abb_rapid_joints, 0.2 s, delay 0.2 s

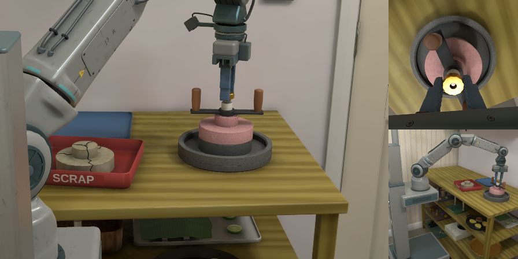R joints 47 44 17 65 -12 72 80, 557 -391 145, 0 0 -100, 93 -36 0, 30. Torso joints 492. Base. Camera -789 -176 519, 94 -10 -32, -10 -99 2
MoveAbsJ [47.2,44.3,16.8,65.0,-11.9,72.4,79.7], vmax, fine, tool0;
g_MoveTo 30.3;
Set_torso [491.7];
Set_base [0.0,0.0,0.0];

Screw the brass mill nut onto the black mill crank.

MoveAbsJ [41.6,43.7,5.9,64.8,-3.6,71.7,127.7], vmax, fine, tool0;
g_MoveTo 0.4;
